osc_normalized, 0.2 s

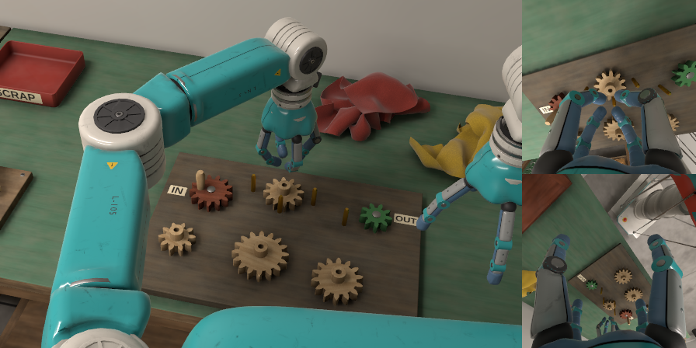R 332 -119 243, 0 0 -100, 0 100 0, 126, tips 0 -73 123, 72 0 123, 0 72 123, -72 0 123. L 573 121 102, 0 -1 -100, 37 -93 1, 21, tips 0 20 121, 15 0 120, 0 -15 120, -15 0 120. Camera -208 138 843, 71 2 -71, 7 -100 4

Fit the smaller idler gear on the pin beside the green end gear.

[0.000, 0.000, 0.000, 0.000, 0.000, 0.000, -1.00, 0.000, 0.000, 0.000, 0.000, 0.000, 0.000, 0.000, 0.000, 0.000, 0.000, 0.000, 0.000, 0.002, -0.003, -0.015, 0.000, 0.000, 0.000, 0.47, 0.000, 0.000, 0.000, 0.000, 0.000, 0.000, 0.000, 0.000, 0.000, 0.000, 0.000, 0.000]
